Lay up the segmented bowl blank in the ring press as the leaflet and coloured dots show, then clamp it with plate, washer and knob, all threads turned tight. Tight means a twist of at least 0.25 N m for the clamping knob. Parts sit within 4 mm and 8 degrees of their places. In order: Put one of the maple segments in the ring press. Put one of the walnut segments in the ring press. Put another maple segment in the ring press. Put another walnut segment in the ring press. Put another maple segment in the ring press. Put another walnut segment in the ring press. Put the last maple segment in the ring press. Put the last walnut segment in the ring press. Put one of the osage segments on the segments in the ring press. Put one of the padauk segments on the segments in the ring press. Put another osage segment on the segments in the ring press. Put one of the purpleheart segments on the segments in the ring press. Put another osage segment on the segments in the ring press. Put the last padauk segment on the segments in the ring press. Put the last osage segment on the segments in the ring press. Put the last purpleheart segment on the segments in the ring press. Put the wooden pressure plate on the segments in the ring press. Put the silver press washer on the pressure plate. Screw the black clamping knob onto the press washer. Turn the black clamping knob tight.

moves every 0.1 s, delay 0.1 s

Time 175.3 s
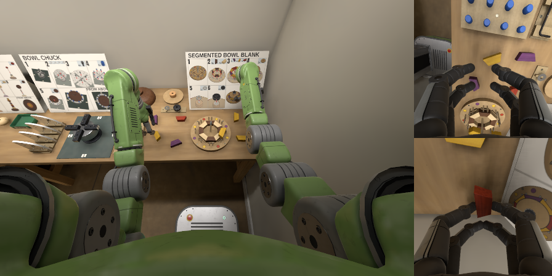C561 R564660384540591505488499599020t518484647i518520647m482506643r482495643e546613306 L435646343500600500484500599027t518522647i518478647m482479646r482522647e448609271 E500560

R456479460499493500500
R453486457499491499500
R452489456499491499500
R452490456499491499500
R452489456499490500500
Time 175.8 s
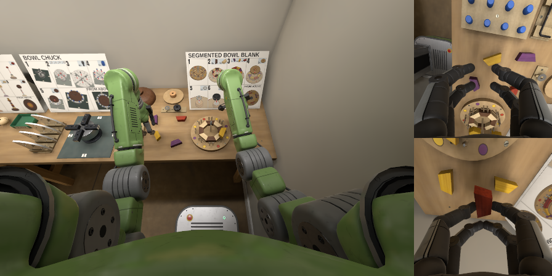C561 R542653365540591512474499597020t518484647i518520647m482506643r482495643e538621287 L436646343500600500484500599027t518522647i518478647m482479646r482522647e448609272 E500560

R452490456499491500500
R453492457499492500500
R458500461499493500500
R466508468499495500500
R478516479
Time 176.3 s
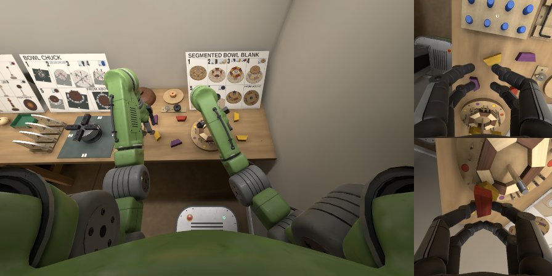C561 R518652343538591517460499592020t518484647i518520647m482506643r482495643e534621272 L436646344500600500484500599027t518522647i518478647m482479646r482522647e448609272 E500560

R490519490
R498512497
R500504499
hold
hold
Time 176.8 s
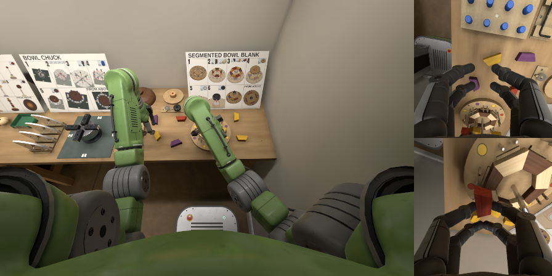C561 R516657342538591517460500592020t518484647i518520647m482506643r482495643e533625271 L436646344500600500484500599027t518522647i518478647m482479646r482522647e448609272 E500560

R501503498500499500500
R501506499500499499500
R500507501
R499505502501500500500e500501502
R499504502e500500501
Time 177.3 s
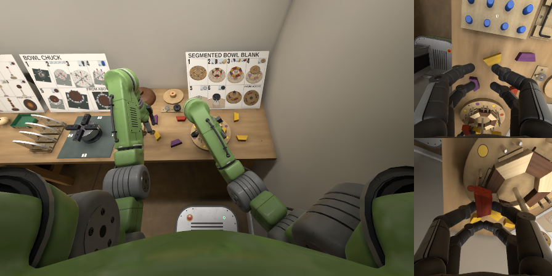C561 R516660343538591517459500591020t518484647i518520647m482506643r482495643e533626271 L436647344500600500484500599027t518522647i518478647m482479646r482522647e448609272 E500560

R500505501
R501506500
R501505500
R502505499
R501504499
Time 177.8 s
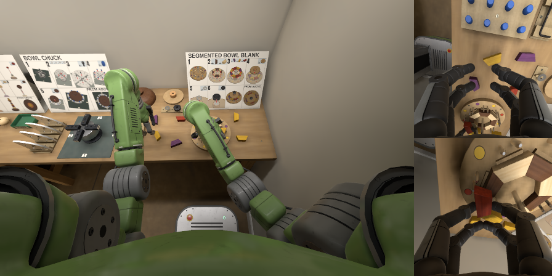C561 R516663343538591518459500591020t518484647i518520647m482506643r482495643e533628271 L436647344500600500484500599027t518522647i518478647m482479646r482522647e448609272 E500560

hold
R501500499
hold
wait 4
R501500499
hold
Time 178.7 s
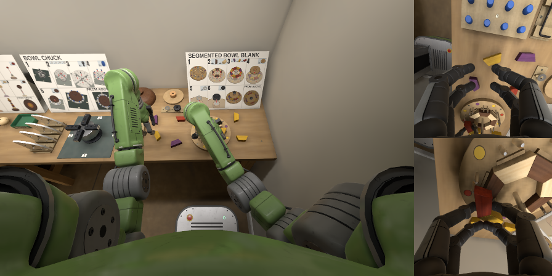C561 R516664343538591518459499591020t518484647i518520647m482506643r482495643e534628270 L436647344500600500484500599027t518522647i518478647m482479646r482522647e448609272 E500560

hold
hold
Rt500509497i500486496m500493497r500506497 L501503501500506498500t500505500i500495500m500494500r500505500
Rt500499500i500499500m500499500r500501500 L501507503500514495500
Ri500501500m500501500r500499500 L500511504500523492500t500505500m500495500r500505500
